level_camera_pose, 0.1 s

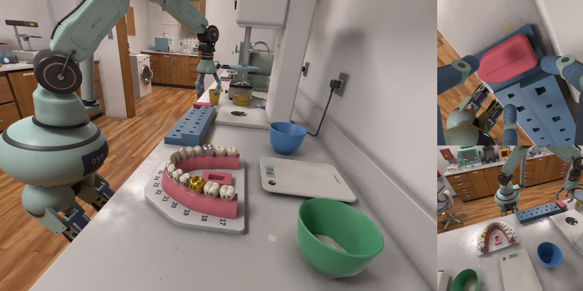R -47 224 1059, 1 100 0, 40 0 -92, 76, tips 0 -46 147, 40 23 146, -40 23 147. Base. Camera 326, 3 43 90, 100 -7 0
R488556515501600500540500408076t500500500i500500500m500500500 B500500500

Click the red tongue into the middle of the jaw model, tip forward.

R489560515498600500539501408077
